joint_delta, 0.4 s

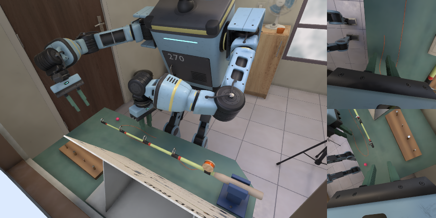R joints 107 45 -73 80 -75 83 -41, 586 -232 145, -2 46 -89, 96 -23 -14, 32. L joints 94 12 -75 95 -113 101 158, 467 2 44, 1 0 -100, 99 -16 1, 26. Torso joints 398. Base. Camera 874 391 562, -64 -46 -61, -55 84 -5

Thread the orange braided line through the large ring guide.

R503501495509499493348500 L501499500499500501499500 B500500500
